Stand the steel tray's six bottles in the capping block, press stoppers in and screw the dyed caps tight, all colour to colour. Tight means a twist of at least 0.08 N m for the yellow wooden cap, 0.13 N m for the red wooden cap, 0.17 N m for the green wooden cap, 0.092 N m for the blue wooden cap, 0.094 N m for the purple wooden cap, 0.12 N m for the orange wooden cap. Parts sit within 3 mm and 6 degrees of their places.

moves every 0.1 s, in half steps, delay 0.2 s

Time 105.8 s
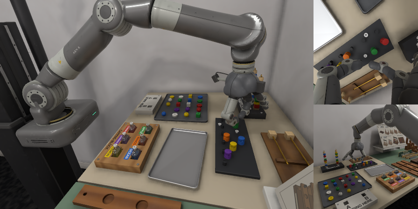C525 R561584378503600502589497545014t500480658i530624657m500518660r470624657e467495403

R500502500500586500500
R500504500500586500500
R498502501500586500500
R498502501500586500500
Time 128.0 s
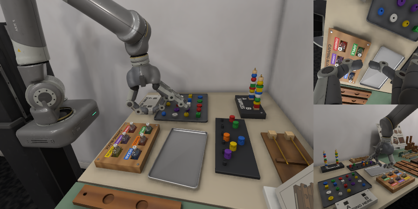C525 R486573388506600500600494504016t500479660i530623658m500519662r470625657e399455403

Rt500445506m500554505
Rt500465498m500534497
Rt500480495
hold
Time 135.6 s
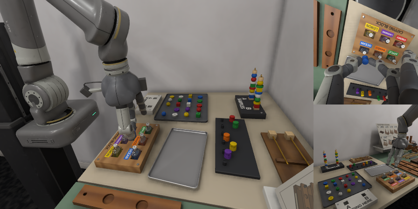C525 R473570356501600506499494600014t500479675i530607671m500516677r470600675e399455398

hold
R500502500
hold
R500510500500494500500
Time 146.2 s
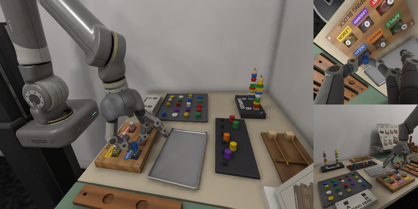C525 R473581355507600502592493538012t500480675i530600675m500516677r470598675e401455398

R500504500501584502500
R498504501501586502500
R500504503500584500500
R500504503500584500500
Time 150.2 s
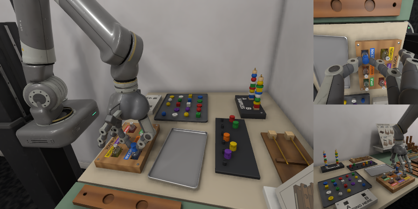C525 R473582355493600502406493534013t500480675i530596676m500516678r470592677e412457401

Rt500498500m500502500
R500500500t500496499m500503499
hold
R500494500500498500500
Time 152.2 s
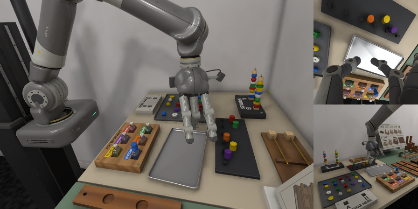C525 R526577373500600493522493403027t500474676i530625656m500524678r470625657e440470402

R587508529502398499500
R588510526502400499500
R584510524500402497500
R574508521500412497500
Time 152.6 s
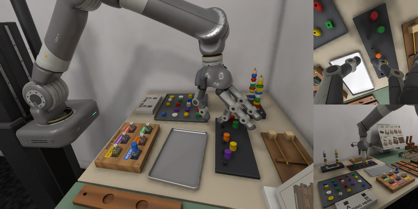C525 R545579380505600496585494448027t500474676i530625656m500524678r470625657e452479397

R562506518502428499500
R545506513502448499500
R529504508500466497500
R515502503500482497500
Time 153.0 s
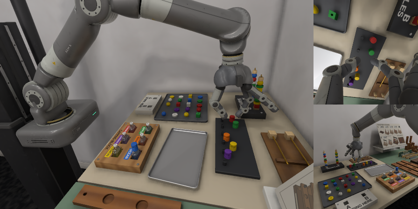C525 R560580385506600500600494507027t500474676i530625656m500524678r470625657e461489393

hold
hold
R498502501500500500500
hold
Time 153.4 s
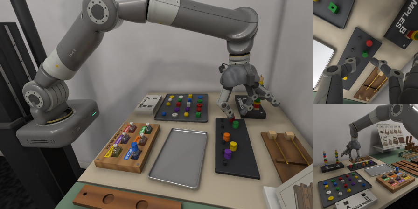C525 R563580385507600501598493519027t500474676i530625656m500524678r470625657e463491392

hold
R500512500
R500522500
R500536503
R500542503
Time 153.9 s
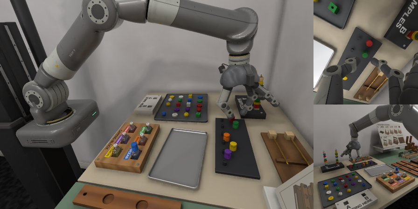C525 R563582386507600501598493519027t500474676i530625656m500524678r470625657e463491392

R498536501
R500526500
R500514500
hold
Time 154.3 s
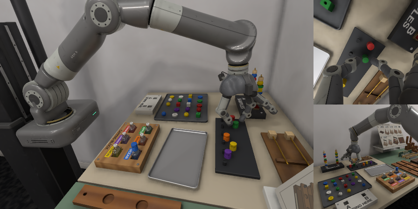C525 R563589386507600501598493519027t500474676i530625656m500524678r470625657e464493392

hold
hold
R499502498
R500502497
hold
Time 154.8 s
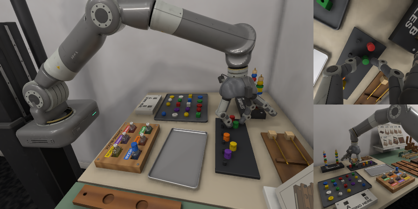C525 R563590386507600501598493519027t500474676i530625656m500524678r470625657e464493392

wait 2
Rt500505500m500496500
Rm500495500
Rt500505500
Rt500505500m500495500
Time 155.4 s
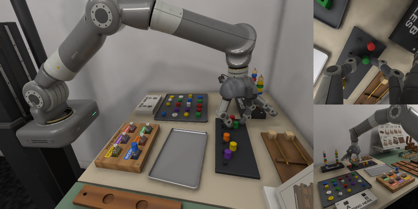C525 R563590386507600501598493519024t500476676i530625656m500523678r470625657e465493392

Rt500505500m500495500
Rt500502499i500499501m500497499
Rt500506497i500495505m500490496r500495504
Rt500510496i500493506m500484493r500493506
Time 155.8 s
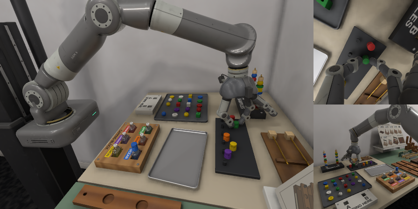C525 R563590386507600501598493519016t500480676i530625656m500519679r470625657e465493392

R497502500t500511496i500493506m500483493r500493506
R493492500500496500500t500511496i500492506m500483493r500492506
R486480501500490500500t500511496i500492506r500492506
R464474500500474500500i500492506r500492506
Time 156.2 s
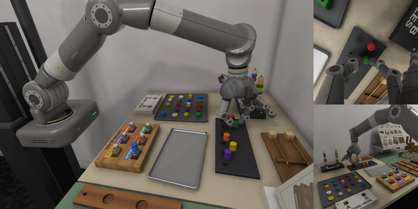C525 R563590386506600501598493519014t500480676i530618662m500518677r470618662e464492392

R440474501500458500500i500492505r500492505
R414476500500442500500i500492505r500492505
R398476502500428500500i500492505r500492505
R388478502501422502500i500492505r500492505
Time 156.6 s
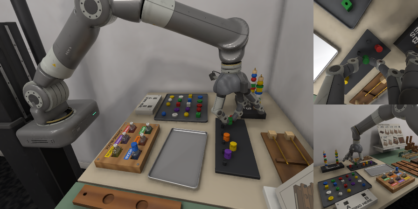C525 R553584386507600503590493543014t500481676i530609669m500518677r470608669e453481389

R386478502501420502500
R384478503501420502500
R384478503500420503500
R386478502500418503500
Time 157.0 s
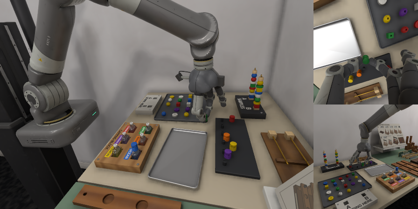C525 R529579386505600506550492586014t500481676i530600674m500518677r470600674e433467386

R386478502500418503500
R387480504500422503500
R392480504500424503500
R408482502501434504500
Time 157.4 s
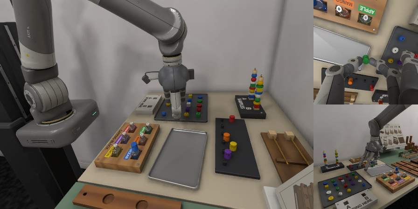C525 R503574387501600507490493599014t500481676i530600675m500518677r470599675e413458391

R427486503501448504500
R453492501501466502500
R471496502501480502500
R487500500500490503500
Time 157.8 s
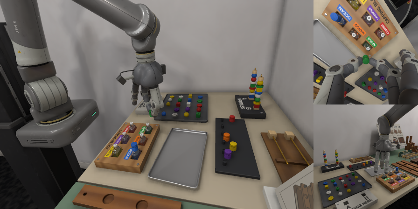C525 R484570388497600506447494585014t500481676i530600675m500518677r470599675e400455399

hold
hold
R500510500
R500520500
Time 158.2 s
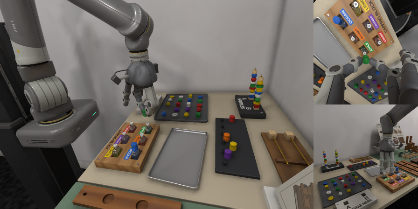C525 R482570388496600505442493581014t500481676i530600675m500518677r470599675e399455400

R500534497
R500542497
R502536499
R500526500
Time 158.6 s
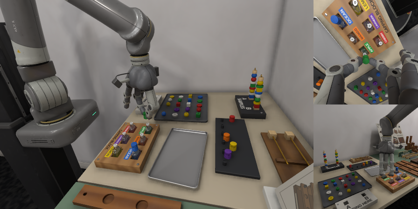C525 R482575387496600505442493581014t500481676i530600675m500518677r470599675e402455397

R500520500
R500516500
hold
R500504500
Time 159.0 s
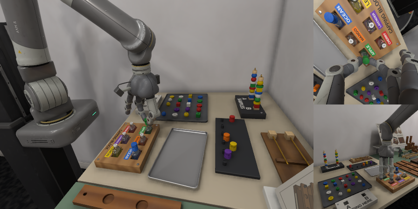C525 R482580387496600505442493581014t500481676i530600675m500518677r470599675e405456396

hold
hold
R500504500500514500500
R500504500500532500500
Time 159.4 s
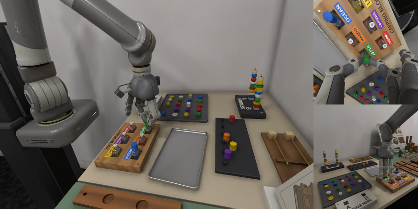C525 R482581387496600505442493581014t500481675i530600675m500518677r470599675e405456396

R499502498500556500500
R499504498500580500500
R499504498500594500500
R497504500502596499500
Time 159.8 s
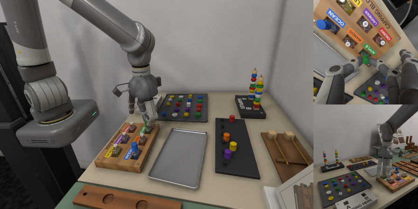C525 R482581387498600506471493595014t500481676i530600675m500518677r470599675e404456397

R497504500502594499500
R497504500500594500500
R497504500501594502500
R497504500501592502500
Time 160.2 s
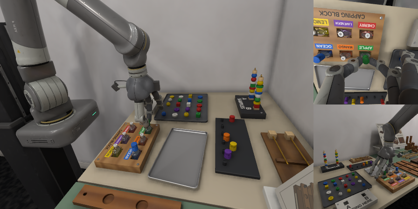C525 R482581387503600506542493590014t500481675i530600675m500518677r470599675e401455399

R498504501500588500500
R498504501500586500500
R498504501500586500500
R498504501500586500500
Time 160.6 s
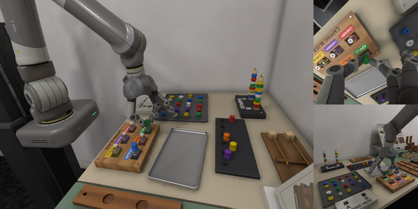C525 R481581387506600503590493543014t500481675i530600675m500518677r470599675e399455401

R500504503500586500500
R500504503500586500500
R501504502500586500500
R501504502500586500500
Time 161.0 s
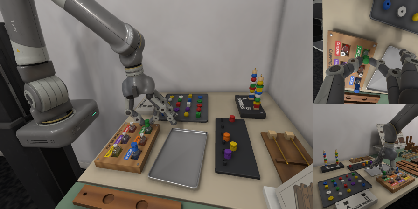C525 R481581387507600499597493478014t500481675i530600675m500518677r470599675e398455402

R501504502500586500500
R500504503500586500500
R501504502500586500500
R501504502500586500500
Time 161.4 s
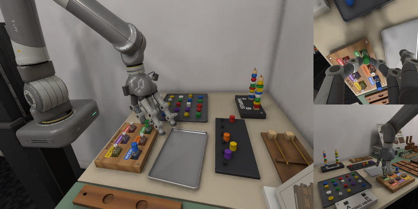C525 R481581387505600495563493423014t500481675i530600675m500518677r470599675e399455401

R501504502501588502500
R501504502501592502500
R503504500498596501500
R502504499498598501500
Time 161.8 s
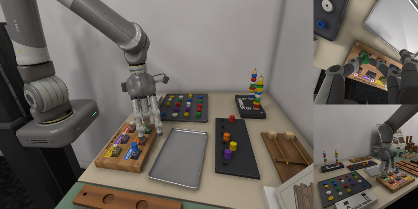C525 R481581388500600494501494400014t500481675i530600675m500518677r470599675e402455400

R502504499500600500500
R502504499500602500500
R502504499500602500500
R502504499500600500500
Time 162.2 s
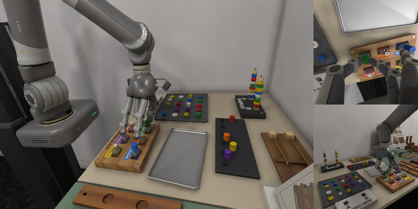C525 R481581388495600495433493427014t500481675i530600675m500518677r470599675e405456399

R502504499500596500500
R502504499498584501500
R499504498498560501500
R499504498500534500500
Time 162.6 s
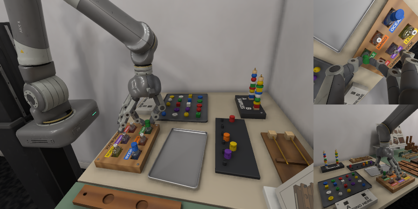C525 R482581388493600500401493492014t500481675i530600675m500518677r470599675e407456398

R499504498500514500500
hold
hold
Rt500507498m500490497
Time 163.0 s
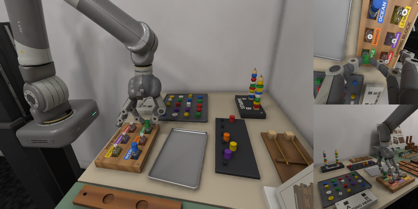C525 R482581388493600501401493515014t500481675i530600675m500518677r470599675e407456398

R500502500t500501500m500498500
R500500500t500499500m500501500
R500500500500496500500t500497500m500502500
R498502501500486500500t500496499m500503499
R498502501500472500500m500503499
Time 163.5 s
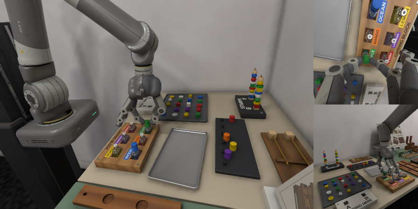C525 R482581388493600501401493514018t500479676i530600675m500520678r470599675e407456398

R500502500500446500500t500497500
R500502500500422500500i500507496m500502500r500507496
R498502501500406500500t500498501i500514491m500501501r500514491
R497502500502398499500i500514491m500501501r500515491
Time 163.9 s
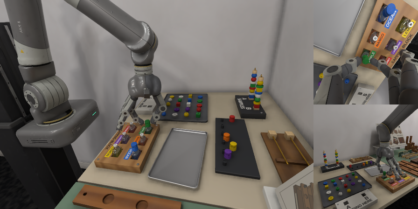C525 R482581388493600498404493475024t500476675i530600674m500523677r470600674e406456398

R499502498502396499500i500514490r500514490
R499502498500400500500t500499500i500513490r500513490
R500502500500402500500i500510492r500510492
R500502500500404500500i500507494
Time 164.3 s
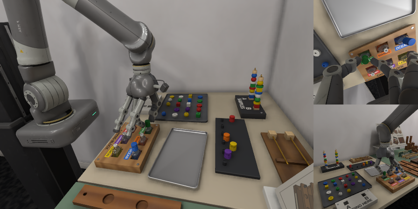C525 R481581387496600494449493414026t500475676i530618663m500524678r470618663e404456400

R499502498500406500500r500503497
R500502500500408500500
R500502500500410500500r500501499
R500502500500412500500r500504497
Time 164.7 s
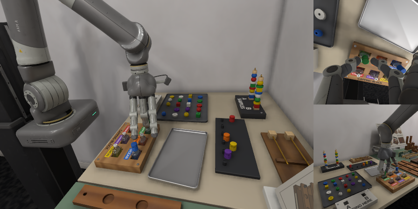C525 R482581387501600493520493402026t500474676i530624657m500524678r470622659e401455401

R499502498502412499500
R499502498500414500500r500502498
R500502500500416500500
R500502500500418500500
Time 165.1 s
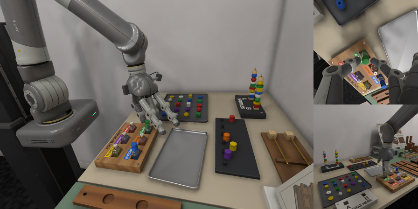C525 R481581387505600496576493436026t500474676i530625657m500524678r470625657e399455401

R499502498500416500500
R499502498500416500500
R500502500500416500500
R500502500500416500500
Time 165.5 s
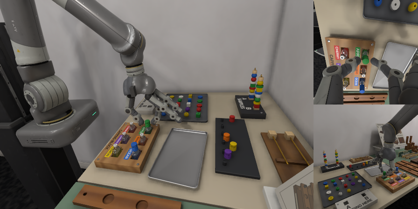C525 R481581387507600499600493494026t500474676i530625657m500524678r470625657e398455401

R500502500500416500500
R502504499500414500500
R502504499501412502500
R502504499501410502500
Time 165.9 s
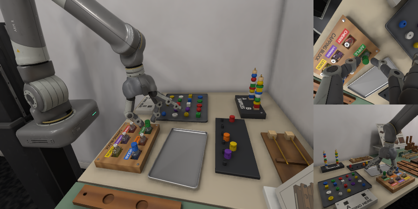C525 R482581388506600504582493556026t500474676i530625657m500524678r470625657e399455401

R500504500500410500500
R500504500500408500500
R500504500500406500500e509502486
R502504499500406500500
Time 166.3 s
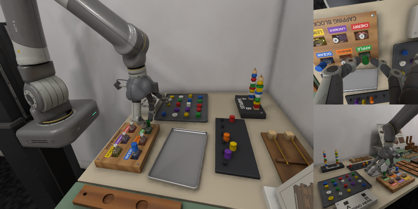C525 R481581388501600507527493596026t500474676i530625657m500524678r470625657e402455399

R499504498500402500500
R501506502502424499500
R501504502500452500500
R500502500500474500500
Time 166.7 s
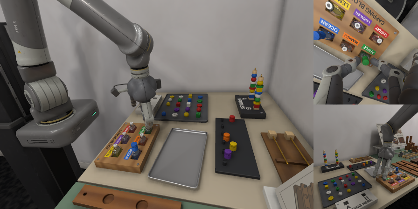C525 R482582388497600507463493593026t500474676i530625657m500524678r470625657e404456396

hold
hold
Rt500501500m500499500
Rt500505500m500495500
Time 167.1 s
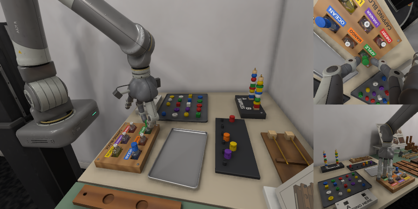C525 R482582388497600506452493588026t500474676i530625657m500524678r470625657e405456396

R499502498
Rt500505500m500495500
Rt500505500m500495500
Rt500501500m500499500
Rt500516493i500496503m500476489r500496503
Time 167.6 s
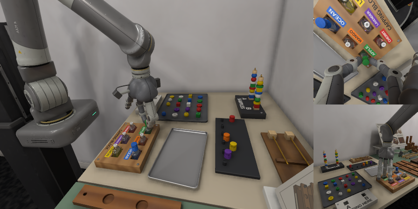C525 R481582387497600507452493588018t500478676i530625657m500519678r470625657e405456396

Rt500530484i500493506m500456473r500493506
Rt500539477i500493506m500445460r500493506
Ri500492506m500447461r500492506
Ri500492506m500446461r500492506
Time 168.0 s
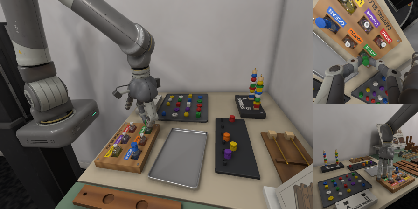C525 R481582387497600506453493588012t500481675i530620661m500517677r470620661e405456396

Ri500492506r500492506
Rt500536479i500492505r500492505
Ri500492505r500492505
Ri500492505r500492505
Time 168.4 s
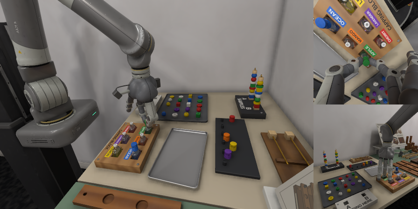C525 R481582387497600506453493588011t500482674i530611668m500517677r470611667e405456396

Ri500510493r500510493
Ri500521484r500521485
hold
hold
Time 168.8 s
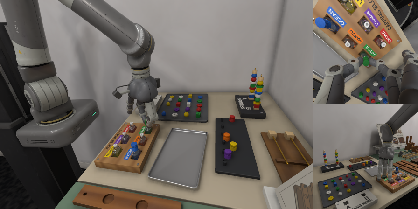C525 R481582387497600506453493588011t500482674i530609669m500517677r470609669e405456396

hold
hold
hold
hold
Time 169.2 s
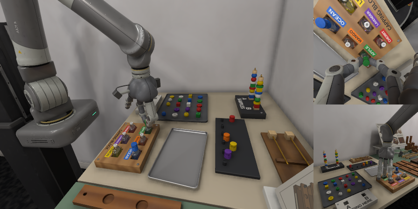C525 R481582387497600506453493588011t500482674i530626656m500517677r470625656e405456396

hold
hold
hold
hold
